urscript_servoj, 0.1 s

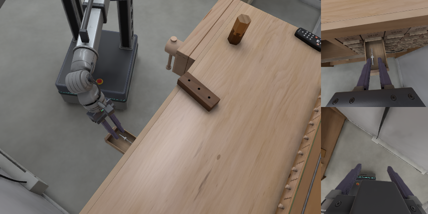R joints 0 151 191 0 -90 0, 793 -170 158, 0 0 -100, 0 -100 0, 80. L joints 5 120 157 -27 -73 -120, 787 335 194, 26 46 -85, 87 -50 0, 19. Torso joints 572. Camera 1091 452 986, -48 2 -88, -11 99 8
servoj([0.0000, 0.151, 0.191, 0.0002, -1.5717, 0.0001]) # right
rq_move(0) # right
servoj([0.0825, 0.120, 0.157, -0.4726, -1.2709, -2.0999]) # left
rq_move(193) # left
set_torso([0.572])

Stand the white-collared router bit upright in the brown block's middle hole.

servoj([0.1381, 0.132, 0.168, -0.3389, -1.3172, -2.1834]) # left
